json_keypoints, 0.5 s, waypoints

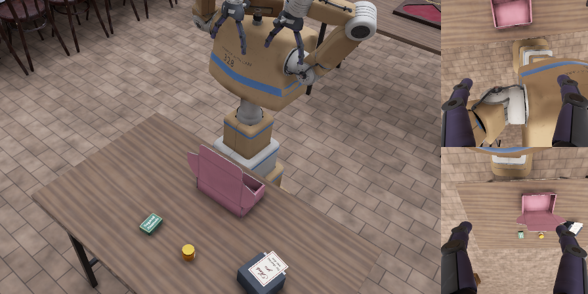R 240 50 560, 13 0 -99, 0 100 0, 126, tips 0 -74 146, 0 74 147. L 142 223 558, 9 0 -100, 0 -100 0, 126, tips 0 75 146, 0 -74 147. Base. Camera 1175 882 1282, -53 -48 -71, -69 72 3
{"right": {"points": [224.8, 49.7, 678.8, 240.0, -23.2, 559.6, 239.9, 122.9, 559.8], "thumb": [0.0, -74.4, 146.1], "index": [0.0, 73.6, 146.7]}, "left": {"points": [131.4, 223.0, 677.3, 141.8, 149.5, 558.0, 141.8, 295.6, 557.5], "thumb": [0.0, 74.6, 146.0], "index": [0.0, -74.1, 146.5]}, "base": [0.0, 0.0, 0.000]}

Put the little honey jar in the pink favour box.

{"right": {"points": [225.5, 57.8, 678.4, 240.7, -15.7, 559.6, 240.6, 130.4, 559.1]}, "left": {"points": [132.3, 231.1, 676.2, 142.5, 157.1, 557.2, 142.5, 303.1, 556.0]}, "base": [14.5, 97.0, -0.190]}
